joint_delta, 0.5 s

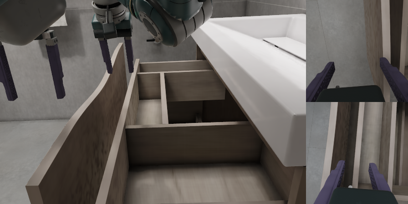R joints 48 7 -39 76 21 -92 35, 476 -91 782, 38 0 -93, 0 -100 0, 42. L joints 70 20 -82 106 73 -96 83, 292 42 795, 0 0 -100, 0 -100 0, 80. Torso joints 462. Camera -150 -188 963, 91 3 -41, 1 -100 -5

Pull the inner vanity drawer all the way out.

R503500501500501495499500
